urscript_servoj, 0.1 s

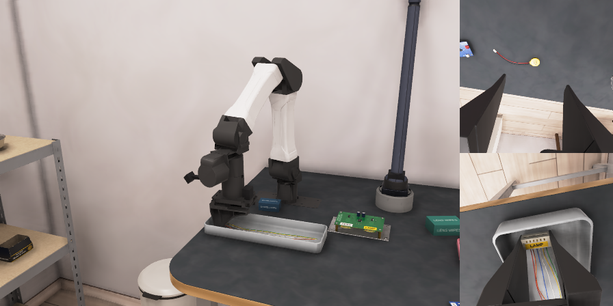R joints -16 3 126 53 90 -107, 306 -413 17, -3 1 -100, -100 -2 3, 31. L joints 1 18 82 73 91 2, 399 294 124, 11 2 -99, -2 100 2, 75. Camera 1215 23 530, -87 -38 -30, -39 92 -3
servoj([-0.2750, 0.0494, 2.1979, 0.9228, 1.5693, -1.8698]) # right
rq_move(148) # right
servoj([0.0250, 0.3207, 1.4246, 1.2823, 1.5935, 0.0396]) # left
rq_move(0) # left

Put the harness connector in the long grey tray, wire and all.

servoj([-0.2750, 0.0494, 2.2014, 0.9198, 1.5693, -1.8698]) # right
rq_move(97) # right
